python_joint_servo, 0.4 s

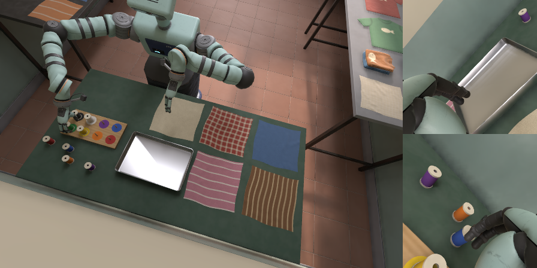R joints 109 72 -89 88 -120 64 -149, 687 -267 886, -1 0 -100, 100 -1 -1, 49, tips 12 8 105, 18 70 105, 3 70 105. L joints 106 74 -50 128 122 -120 117, 491 164 1010, -1 0 -100, -100 0 1, 81, tips 13 10 103, 18 -89 104, 3 -89 105. Torso joints 118. Base. Camera 954 370 1754, -42 -4 -91, -26 96 8
right.servo_j([1.900, 1.259, -1.555, 1.536, -2.097, 1.122, -2.606])
right.gripper.move(0.049)
right.move_thumb(0.012, 0.008, 0.105)
right.move_index(0.018, 0.070, 0.105)
right.move_middle(0.003, 0.070, 0.105)
left.servo_j([1.852, 1.299, -0.879, 2.226, 2.127, -2.091, 2.044])
left.gripper.move(0.081)
left.move_thumb(0.013, 0.010, 0.103)
left.move_index(0.018, -0.089, 0.104)
left.move_middle(0.003, -0.089, 0.105)
torso.move(0.118)
base.move(0.000, 0.000, 0.000)

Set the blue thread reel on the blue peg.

right.servo_j([1.903, 1.279, -1.554, 1.562, -2.102, 1.122, -2.597])
right.move_thumb(0.012, 0.009, 0.105)
left.servo_j([1.871, 1.301, -0.885, 2.240, 2.142, -2.099, 2.065])
base.move(0.029, 0.023, 0.001)
